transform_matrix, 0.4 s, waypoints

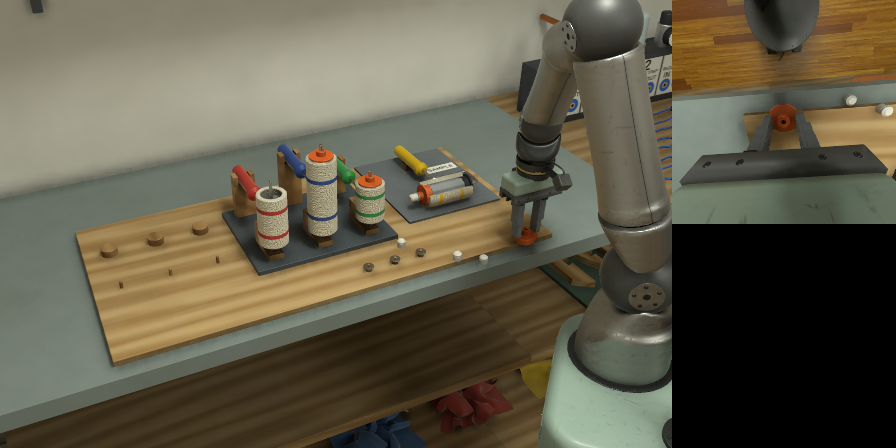R 234 -260 42, 0 1 -100, 70 71 0, 34. Base. Camera 144 995 825, 30 -79 -54, -94 -35 -1
matrix: -0.710 0.704 -0.003 0.234 0.704 0.710 0.006 -0.260 0.007 0.002 -1.000 0.042; gripper: 0.034
base: 0.000 0.000 0.000

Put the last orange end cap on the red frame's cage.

matrix: -0.710 0.705 -0.003 0.234 0.705 0.710 0.006 -0.260 0.007 0.002 -1.000 0.042; gripper: 0.010
